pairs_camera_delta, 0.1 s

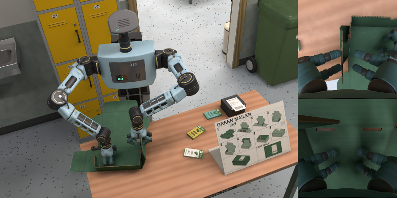R -227 361 1790, 8 75 66, -1 -66 75, 37, tips 19 -26 111, 19 27 111, -19 27 111, -19 -26 111. L -47 247 1679, 8 75 65, -100 8 4, 24, tips 18 20 109, 19 -20 108, -19 -20 108, -19 19 109. Base. Camera 2223, -8 -75 -65

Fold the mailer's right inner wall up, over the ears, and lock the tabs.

R: position x=+0 y=+10 z=+11 grip=+7 thumb thumb_x=+0 thumb_y=-3 thumb_z=+2 index index_x=+0 index_y=+6 index_z=+4 middle middle_x=+0 middle_y=+7 middle_z=+4 ring ring_x=+0 ring_y=-2 ring_z=+1 | L: position x=-15 y=-18 z=-16 rotation rx=-0.3 ry=-5.0 rz=-3.4 grip=+7 thumb thumb_x=+0 thumb_y=+3 thumb_z=+1 index index_x=+0 index_y=-4 index_z=+1 middle middle_x=+0 middle_y=-4 middle_z=+1 ring ring_x=+0 ring_y=+4 ring_z=+1 | base forward=+0 left=+0 turn_left=+0.0
